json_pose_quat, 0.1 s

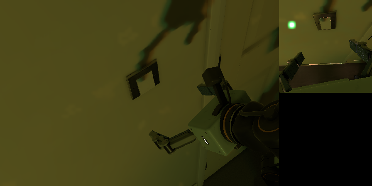R 467 99 1215, 57 -47 -67, -58 -81 6, 138. Camera 413 434 1763, 21 -55 -81, -97 -19 -13
{"arm": {"position": [0.467, 0.099, 1.215], "rotation": [0.151, 0.874, -0.269, 0.375], "gripper": 0.138}}

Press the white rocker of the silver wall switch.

{"done": true}
